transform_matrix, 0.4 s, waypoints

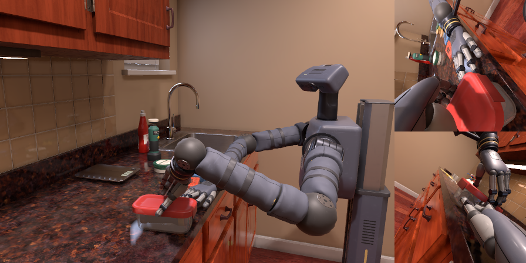R 427 401 880, 13 49 -86, 23 83 50, 29, tips 55 104 74, 26 140 101, 3 155 97, -18 145 97, -40 121 87. L 479 521 976, 52 7 -85, -12 99 1, 95, tips 11 15 122, 20 -94 125, 4 -95 126, -13 -89 122, -28 -91 109. Camera 151 1235 1329, 31 -93 -19, -95 -32 0
right matrix: -0.963 0.232 0.134 0.427 0.268 0.831 0.487 0.401 0.001 0.505 -0.863 0.880; gripper: 0.029; thumb: 0.055 0.104 0.074; index: 0.026 0.140 0.101; middle: 0.003 0.155 0.097; ring: -0.018 0.145 0.097; little: -0.040 0.121 0.087
left matrix: -0.846 -0.121 0.519 0.479 -0.098 0.993 0.072 0.521 -0.524 0.010 -0.852 0.976; gripper: 0.095; thumb: 0.011 0.015 0.122; index: 0.020 -0.094 0.125; middle: 0.004 -0.095 0.126; ring: -0.013 -0.089 0.122; little: -0.028 -0.091 0.109

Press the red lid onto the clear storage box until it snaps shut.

right matrix: -0.965 0.227 0.130 0.427 0.261 0.835 0.484 0.403 0.001 0.501 -0.865 0.880; gripper: 0.030; index: 0.027 0.143 0.097; middle: 0.006 0.158 0.095; ring: -0.018 0.144 0.098; little: -0.040 0.123 0.085
left matrix: -0.855 -0.121 0.504 0.481 -0.097 0.993 0.074 0.521 -0.509 0.015 -0.861 0.956; gripper: 0.080; thumb: 0.015 -0.027 0.127; index: 0.021 -0.075 0.125; middle: 0.004 -0.084 0.125; ring: -0.013 -0.084 0.122
